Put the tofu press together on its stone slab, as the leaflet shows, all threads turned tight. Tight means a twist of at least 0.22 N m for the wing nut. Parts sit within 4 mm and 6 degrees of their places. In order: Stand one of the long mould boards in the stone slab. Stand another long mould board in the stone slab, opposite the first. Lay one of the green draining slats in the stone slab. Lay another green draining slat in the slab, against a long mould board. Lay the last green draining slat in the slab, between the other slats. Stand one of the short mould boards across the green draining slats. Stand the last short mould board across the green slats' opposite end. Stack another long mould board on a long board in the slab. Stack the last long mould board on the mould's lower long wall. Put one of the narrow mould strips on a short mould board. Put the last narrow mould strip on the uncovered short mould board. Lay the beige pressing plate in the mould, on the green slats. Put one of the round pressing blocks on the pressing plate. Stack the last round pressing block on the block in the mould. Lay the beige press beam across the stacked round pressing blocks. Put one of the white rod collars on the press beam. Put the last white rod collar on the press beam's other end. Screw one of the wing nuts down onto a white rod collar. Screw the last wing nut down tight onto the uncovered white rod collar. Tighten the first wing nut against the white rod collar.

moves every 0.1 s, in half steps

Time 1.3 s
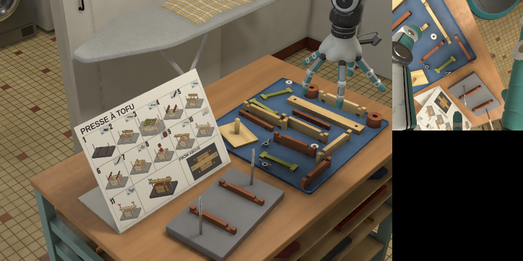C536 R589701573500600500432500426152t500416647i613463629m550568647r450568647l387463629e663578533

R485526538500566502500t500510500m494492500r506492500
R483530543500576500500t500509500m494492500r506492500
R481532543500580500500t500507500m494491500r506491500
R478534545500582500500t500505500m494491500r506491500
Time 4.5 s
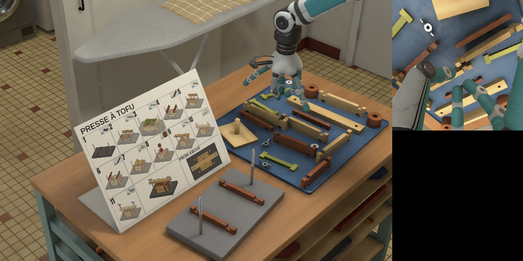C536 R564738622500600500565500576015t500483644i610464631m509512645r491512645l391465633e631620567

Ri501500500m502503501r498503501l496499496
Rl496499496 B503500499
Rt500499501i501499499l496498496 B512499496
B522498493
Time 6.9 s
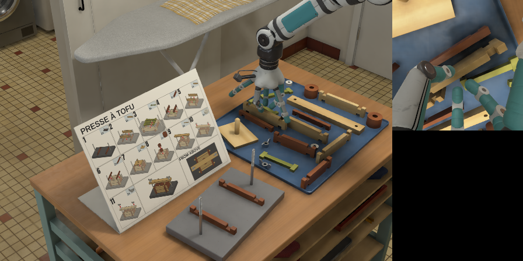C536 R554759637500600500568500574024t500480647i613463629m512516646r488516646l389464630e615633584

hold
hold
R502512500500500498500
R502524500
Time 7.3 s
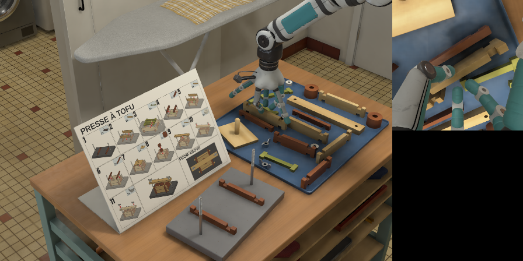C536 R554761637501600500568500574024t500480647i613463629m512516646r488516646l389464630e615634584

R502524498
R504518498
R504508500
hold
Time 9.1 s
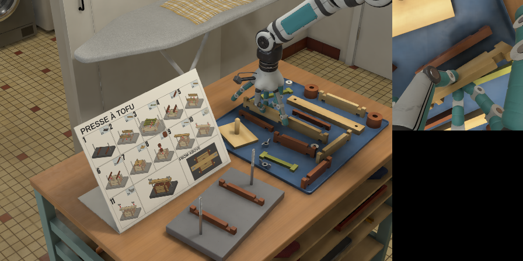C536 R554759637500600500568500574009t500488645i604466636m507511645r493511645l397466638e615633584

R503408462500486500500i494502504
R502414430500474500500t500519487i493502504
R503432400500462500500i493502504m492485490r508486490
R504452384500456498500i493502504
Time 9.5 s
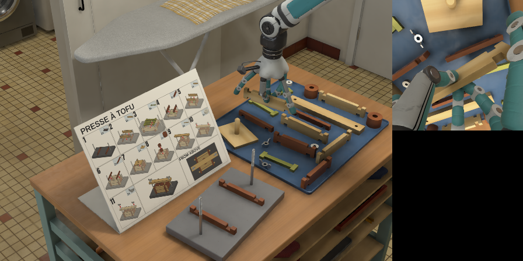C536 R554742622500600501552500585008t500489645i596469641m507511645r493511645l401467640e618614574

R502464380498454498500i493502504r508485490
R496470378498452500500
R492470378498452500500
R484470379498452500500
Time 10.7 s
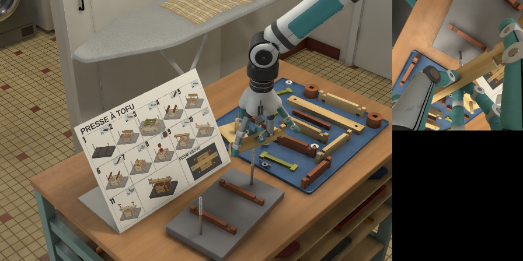C536 R536722543500600501447499584008t500488645i590471645m507511645r493511645l401467640e617596535

R462482387498454500500
R467520401500460500500
R475562421500466500500
R485594455498480500500
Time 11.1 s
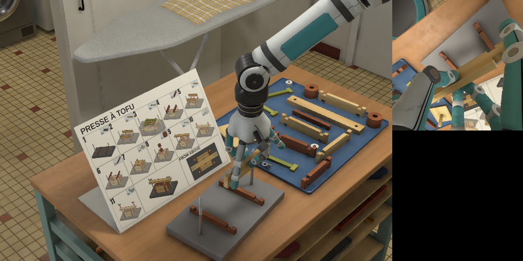C536 R528726521501600501423500564008t500488645i590471645m507511645r493511645l401467640e611603525

R496606486498492502500
R502598500
R504582502m494484490r506484490
R504562502
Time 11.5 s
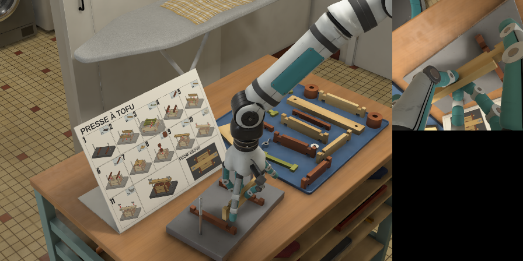C536 R527748519500600500420500561008t500488646i590471645m507510645r493510645l401467641e602615524

R504544502
R504520502
hold
hold
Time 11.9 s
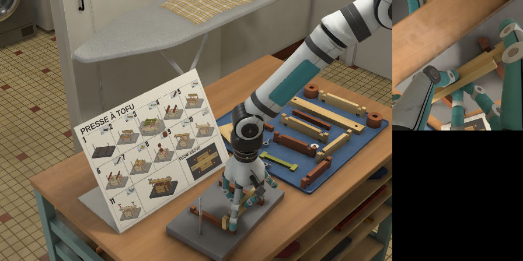C536 R527754519500600500421500561008t500488646i590471645m507510645r493510645l401467641e600619524

hold
R502498500
hold
R504500500
R506500502
R508504502
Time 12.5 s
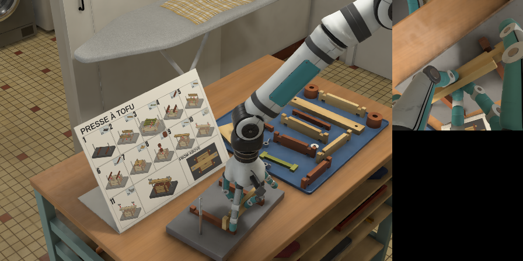C536 R528754519500600500421500561008t500488646i590471645m507510645r493510645l401467641e600619524

R506506500
R504508500
R502508500r505484491
R502510500
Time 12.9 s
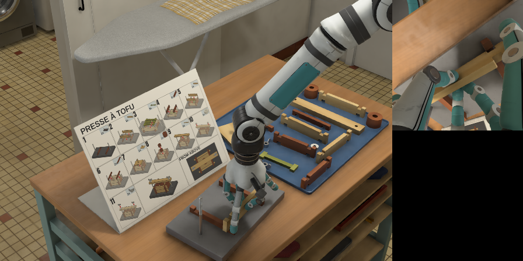C536 R528757519500600500421500561008t500488646i590471645m507510645r493510645l401467641e599620524

R502510500
R502508502
R504508502
R504508500m495484490
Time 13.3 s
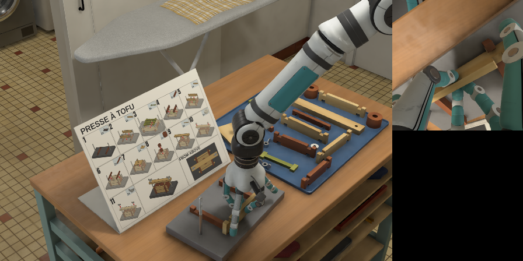C536 R528759519500600500421500561008t500488646i590471645m507510645r493510645l401467641e599622524

R504506500
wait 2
R502500500t500513492m496489494r504490494
Rt500504498m499497499r501497499l499500500
Rt500499500m500501500r500501500
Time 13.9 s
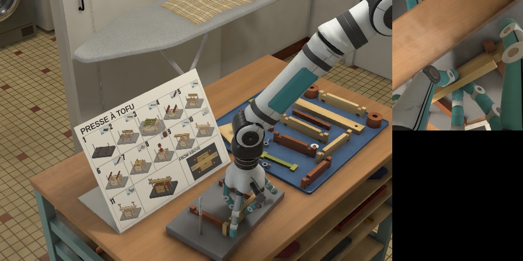C536 R528760519500600500421500561009t500487646i590471645m507510645r493510645l401467640e598623524

R504498500m501501500
Rr499501500
Rt500500499m501500499l501500501
R504496500t500497499m502502499r497502499l500500501
R504488500t500496499m503503499r497503499
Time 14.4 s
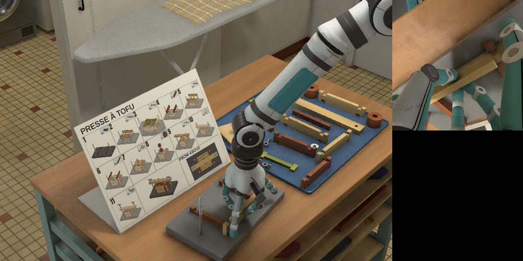C536 R528760519500600500421500561014t500485646i590471645m508512645r492512646l400467640e598622523

R504470500t500497500m502503500r498502500
R502450500t500498501i509497495m502502501r499502501l495498496
R502424502t500498501i513496492m501501502r499501501
R504402504i518494488r499501501l489497491
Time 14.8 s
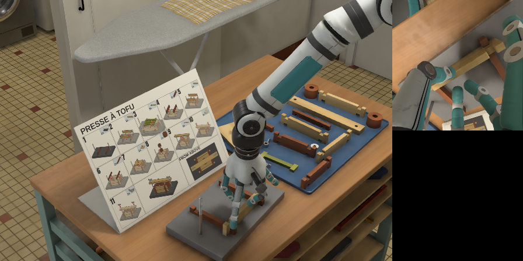C536 R528749519500600500421500561021t500482646i596469642m511515645r489515646l400467640e602615524

R509390516500494500500m501501501l491498493
R521394533500486498500i510497492l492498494
R538428565500474498500i506498495l496499496
R551468594500462500500l496499497
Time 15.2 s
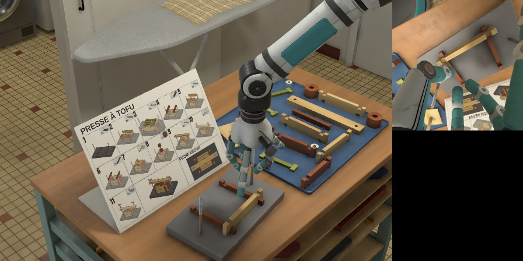C536 R531730524499600500416499554023t500481646i609464632m511516646r489515646l393466635e612601528

R556498606500456500500i502499498l495498495
R558514608500454498500
R558522606500454498500
R558522606502456500500i501500499l498499498
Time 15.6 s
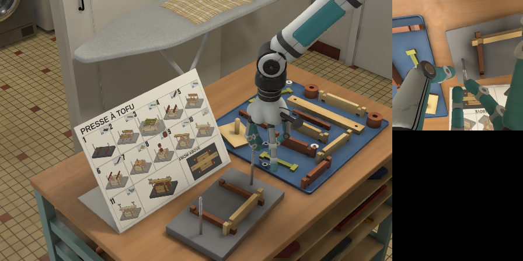C536 R545731550500600499402500519023t500481646i612463630m512516646r489515646l388464630e617597539

R560520608502456500500
R560520608500454500500
R558520606500454500500
R558522606502456500500
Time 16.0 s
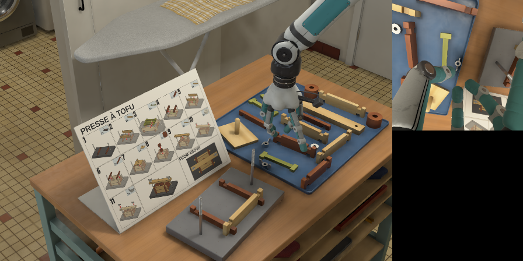C536 R557736574500600499401500484023t500481646i613463629m512516646r489515646l387463629e621597551

R558522606502456500500
R558520608502454500500
R558520608502454500500
R558522606502456498500
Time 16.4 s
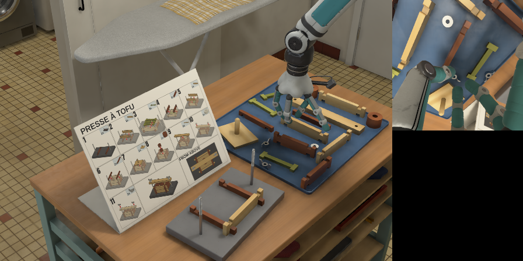C536 R570741598500600499412499452023t500481646i613463629m512516646r489515646l387463629e624599564

R555532598502458498500
R547540588502462500500
R536552565502472500500
R523558539502484500500
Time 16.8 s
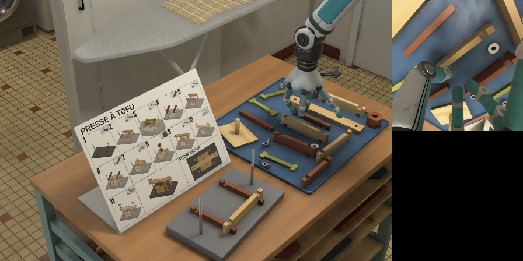C536 R580750617500600500429500429023t500481646i613463629m512516646r489515646l387463629e626606576

R511552516502492500500
R504538504
R502520500
hold
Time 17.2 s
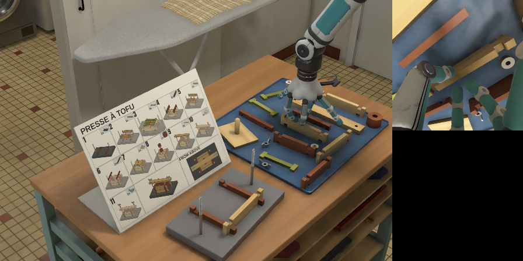C536 R581759620500600500432500427023t500481646i613463629m512516646r489515646l387463629e624613580

hold
hold
R498502500
R496506500
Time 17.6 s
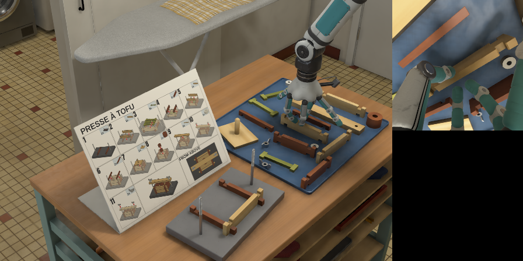C536 R581760620500600500432500427023t500481646i613463629m512516646r489515646l387463629e624613580

R498510500498500502500
R500512500
R502516500500500500500
R502516500
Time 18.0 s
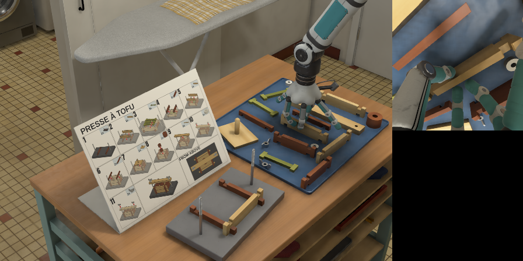C536 R580763620500600500432500427023t500481646i613463629m512516646r489515646l387463629e622616581

R502510500
hold
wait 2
Rt500503500m498497500r502498500
Rt500504500m497496500r503497500
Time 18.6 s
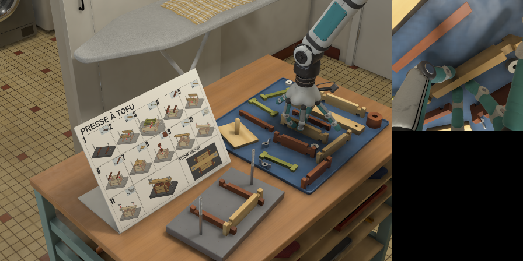C536 R580764620500600500432500427022t500481646i613463629m511516647r489515646l387463629e622617581

Rt500504500r503496500
Rt500504500m497496500r503496500
Rt500501499m499498499r501498499
Rt500509495i497501503m495492495r505493495l503501503
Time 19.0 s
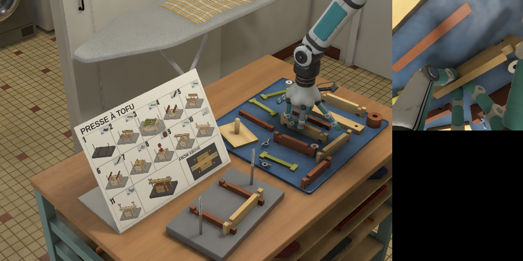C536 R580764620500600500432500427013t500485646i613463629m508512647r492512647l387463629e622617581

Rt500517489i494502505m491487490r509487490l506502505
Rt500522486i494502505m488484488r511484488l506502505
R502486500t500521486i494502505m489485488l506502505
R502462498i494502505l506502505
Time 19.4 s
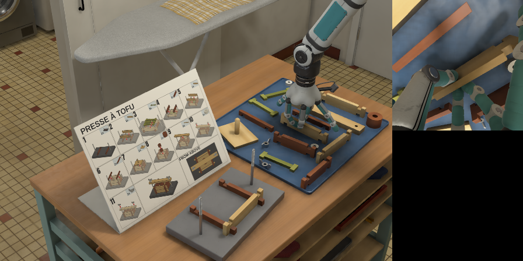C536 R580763620500600500432500427008t500488645i607465634m506510645r494510645l393465634e622616581

R502432498i494502505l506502505
R502406500i494502504l506502504
R496390492500496500500i494502504l506502504
R483384475500488500500i493502504m491484489l506502504
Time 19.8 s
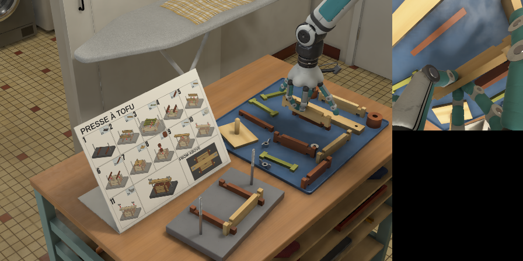C536 R580744619500600500433500426008t500488645i600468639m506510645r494510645l401467640e628603575

R464404451500474500500i493502504l507502504
R441438424500460500500i493502504l506502503
R425470407498450498500
R419488403498446498500i496502502m490484488r509485489l504502502
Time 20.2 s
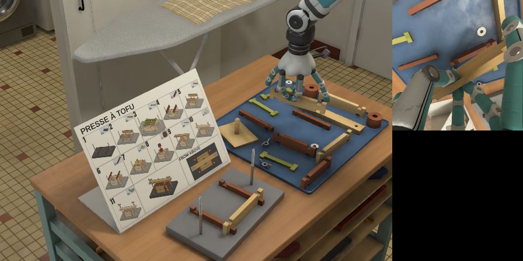C536 R567729604500600500456500410008t500488645i592470644m507510645r494510645l408470644e628596563

R419498401500446500500
R421500401500448502500
R421498401498448502500
R421498401498446502500
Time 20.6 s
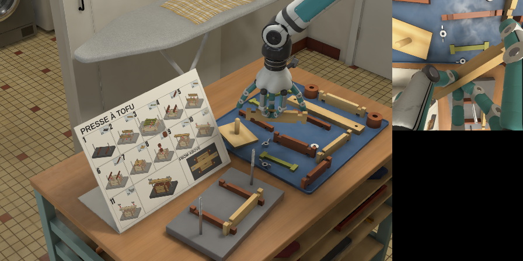C536 R549730582500600500496500400008t500488645i590471645m506510645r494510645l410471645e619599553

R421498401500446502500
R421500401500446500500
R421498403500448500500
R421498403498448502500
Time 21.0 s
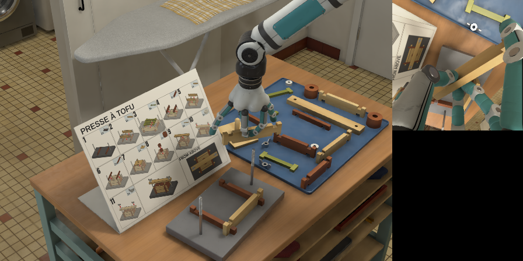C536 R530730560501600501536501407008t500488645i590471645m506510645r494510645l410471645e610605543

R421500403498446502500
R421504403500446502500
R429522410500452502500
R441552424498460502500
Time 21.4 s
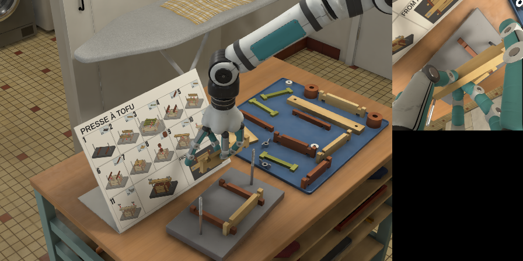C536 R512732538500600501570501429008t500488645i590471645m506510645r494510645l410471645e601618533

R460574449498472502500
R481580477500486502500
R496570494500496502500
R502554500
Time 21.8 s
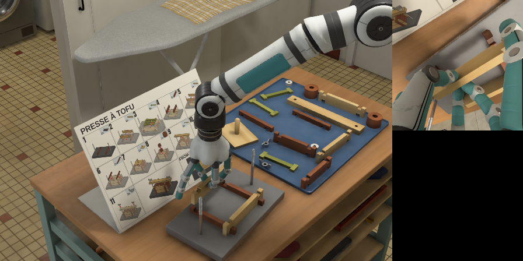C536 R506749531500600501580500439008t500488645i590471645m506510645r494510645l410471645e594633530

R504532502i499500500m491484488r508485489l501500500
R504512502
hold
hold
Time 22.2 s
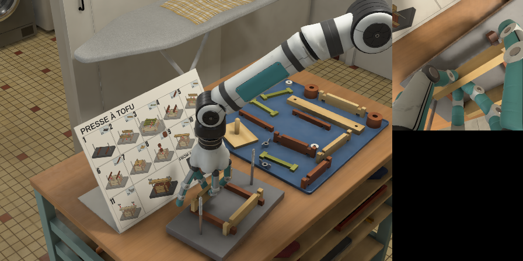C536 R506754531500600500579501439008t500488645i589472645m506510645r494510645l411471645e593636530

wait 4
R504496502
hold
hold
hold
R502498500
R502502498502502498500
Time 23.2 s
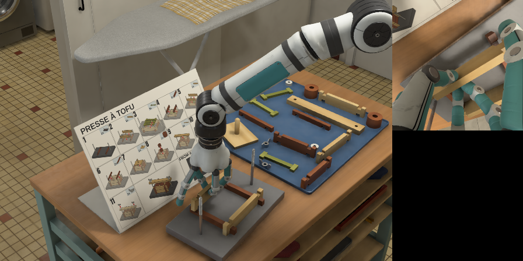C536 R506754531500600500579501439008t500488645i589472645m506510645r494510645l411471645e593636530

R502504498
R502506500m492483488r507485490
R502506502
R504508500
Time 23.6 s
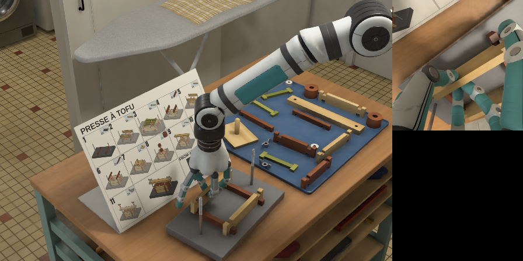C536 R506755531501600501579500438008t500488645i589471645m507510645r493510645l411471645e593638530

R504510500
R504510500
R502508500
R502506500
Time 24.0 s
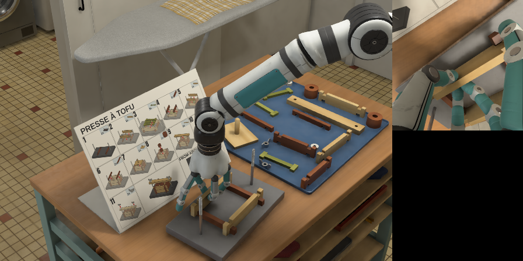C536 R506758531501600501579500438008t500488645i589471645m507510645r493510645l411471645e592640530

R504508500
R504508500
hold
hold
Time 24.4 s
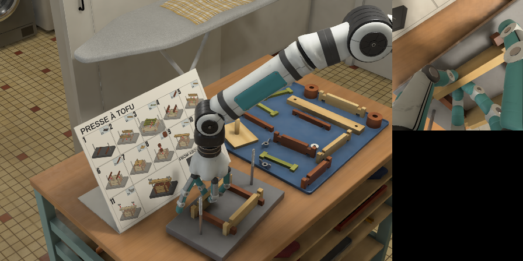C536 R506760531500600501579500438008t500488645i589471645m507510645r493510645l411471645e592641530

Rt500514491m494489492r505490494
R504498502t500503499m499497499r501497499
Rt500499500m500501500r500501500
hold
Rt500500499m501500499r499500499
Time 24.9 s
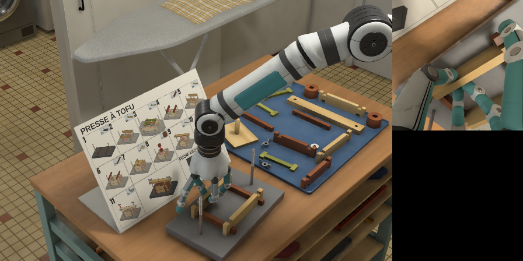C536 R506760531501600501579500438011t500486646i589471645m507511645r493512645l411471645e592641530

R502498500t500499499m501500499r499500499
R502494500t500497500i502499499m503503500r497503500l498499499
R504488500t500497500
R504470500
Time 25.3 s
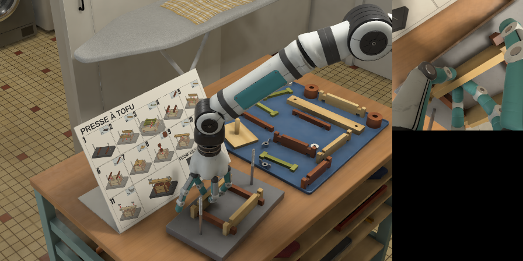C536 R506758531501600501579500438018t500483645i590471644m510514645r490514645l410471644e592640530

R504448500t500498501i511497494m502502501r498502501l489497494
R504418500t500498501i516495491m502502501l487496492
R504398502t500498501r499502501l487496492
R508384506500502500500i512496491l489496492
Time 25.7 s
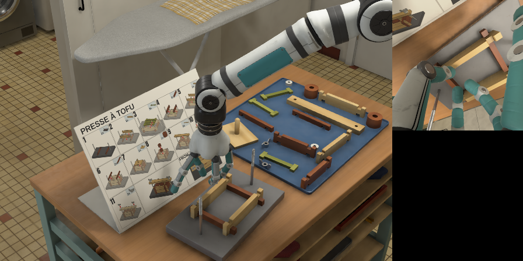C536 R506740531500600501579501438022t500481646i605466636m511516646r489516646l397467637e595629530

R520384513500508500500i508497493r499501501l492497494
R549410536500520500500t500499500l493498494
R578446561498532498500l495498496
R592486573498538498500i502499498
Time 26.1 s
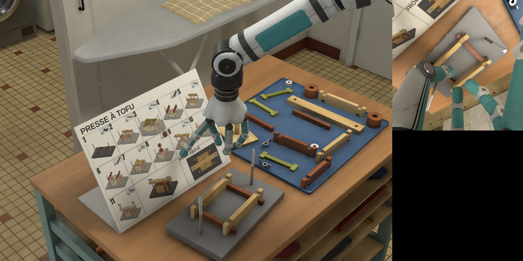C536 R516724539500600501569501428024t500480646i612464630m512516646r488516647l389464631e605610533

R598516575500540500500
R600530575500542500500
R598530575500542498500
R595530577500542498500
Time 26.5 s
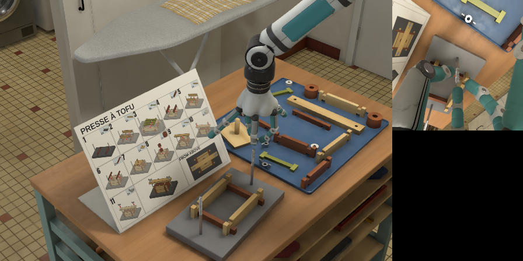C536 R540730558500600500539500408024t500480646i613463629m512516646r488516647l387463629e614600541

R591530583500542500500
R579532593500542500500
R563532602500544500500
R538534611500546498500
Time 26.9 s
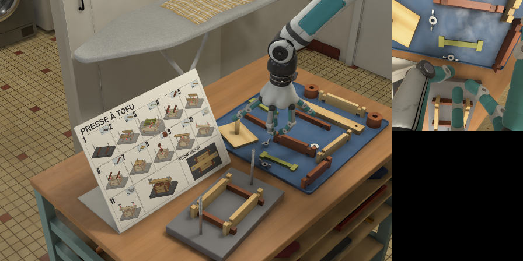C536 R555737579500600499506499400024t500480646i613463629m512516646r488516647l388463629e619599552

R518532619502546498500
R506532620502544500500
R502532620502544500500
R500532622502544500500
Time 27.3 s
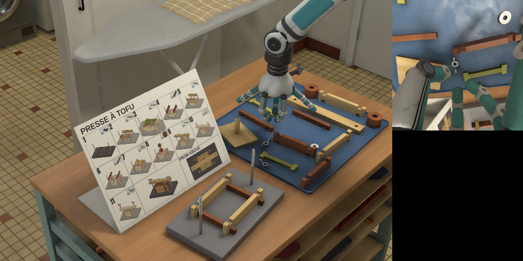C536 R556745606501600500471500404024t500480646i613463629m512516646r488516647l388463629e617608566

R498530622502542502500
R498530622502544502500
R498530620500544500500
R498532616500542500500
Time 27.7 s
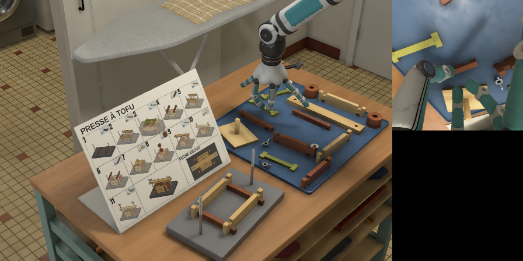C536 R555752633501600499441499419024t500480646i613463629m512516646r488516647l388463629e616624580

R498532610502538502500
R501534592502532502500
R502534570502526500500
R501536542502516500500
